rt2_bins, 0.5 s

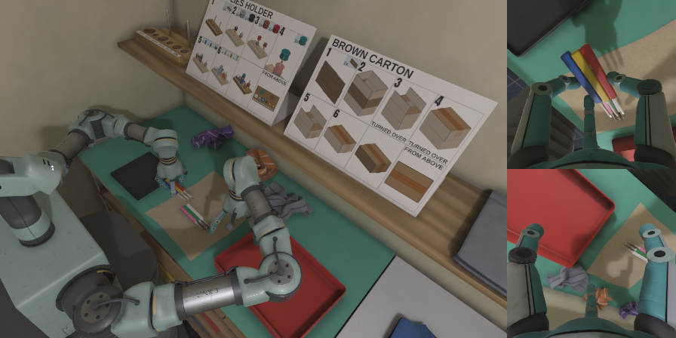R 468 -171 194, 0 0 -100, 0 100 0, 142, tips 0 -82 147, 71 41 147, -71 41 147. L 461 183 73, 0 0 -100, 100 4 0, 39, tips 0 34 147, 19 -16 144, -18 -15 144. Base. Camera 47 -579 1043, 53 46 -71, 70 -71 6

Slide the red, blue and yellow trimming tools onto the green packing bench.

0 128 128 128 128 128 128 0 128 128 128 128 128 128 128 128 128 124 61 115 128 127 122 211 128 128 128 127 127 128 128 128 128 128 128 128
